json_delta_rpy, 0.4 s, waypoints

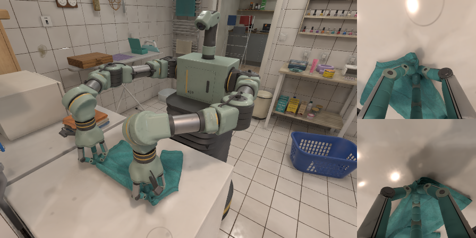R 641 -132 882, 0 0 -100, -100 0 0, 2, tips 0 -10 143, 7 4 143, -8 4 144. L 643 125 884, 1 0 -100, 100 1 1, 3, tips 0 10 143, 8 -5 143, -7 -5 143. Base. Camera 905 396 1368, -73 -46 -51, -55 83 2

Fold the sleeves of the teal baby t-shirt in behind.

{"right": {"position": {"x": 2.8, "y": 0.2, "z": -2.3}, "rotation": {"roll": 0.0, "pitch": -0.1, "yaw": 0.0}, "grip": 0.13, "thumb": {"thumb_x": 0.0, "thumb_y": 19.8, "thumb_z": -12.8}, "index": {"index_x": -24.7, "index_y": -14.1, "index_z": -20.8}, "middle": {"middle_x": 26.0, "middle_y": -14.0, "middle_z": -21.0}}, "left": {"position": {"x": 3.4, "y": 0.4, "z": -2.0}, "rotation": {"roll": 0.0, "pitch": -0.1, "yaw": 0.0}, "grip": 0.11, "thumb": {"thumb_x": 0.0, "thumb_y": -19.2, "thumb_z": -11.9}, "index": {"index_x": -24.8, "index_y": 15.0, "index_z": -21.1}, "middle": {"middle_x": 24.0, "middle_y": 14.0, "middle_z": -20.0}}}
